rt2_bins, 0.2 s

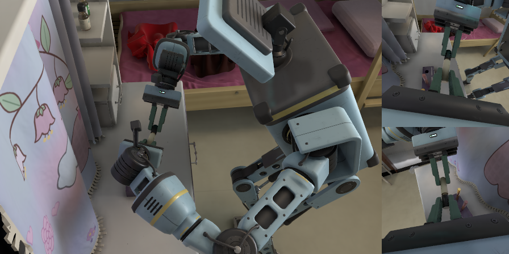R 475 21 972, 32 75 -59, 94 -31 11, 17. L 498 84 969, -23 -80 -56, -94 33 -9, 17. Base. Camera 483 800 1805, -10 -67 -73, -99 13 2

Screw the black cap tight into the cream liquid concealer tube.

0 129 130 127 128 128 126 255 128 128 128 128 128 128 255 128 128 128
